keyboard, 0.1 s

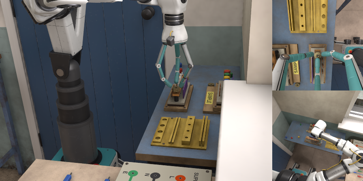R 102 473 1100, 0 100 0, -72 0 70, 17, tips 0 -20 200, 17 10 199, -5 2 192. Base. Camera 569, -3 41 91, 100 7 0

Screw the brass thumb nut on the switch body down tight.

> q9 z11
